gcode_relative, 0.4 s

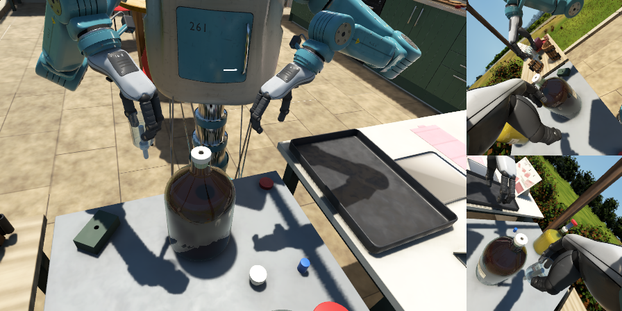R 463 -127 360, 1 -1 -100, 66 75 0, 30, tips 15 23 124, 22 68 125, 3 68 125. L 364 136 322, 0 -1 -100, -55 83 0, 60, tips 15 -9 125, 22 -84 125, 4 -85 126. Base. Camera 886 0 671, -75 9 -66, 4 100 9

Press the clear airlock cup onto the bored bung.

T1 G91 G1 X-2.8 Y77.9 Z47.0 A0.3 B0.3 C2.9 S15.3
T2 G91 G1 X0.0 Y0.0 Z0.0 A0.0 B0.0 C0.0 S60.9
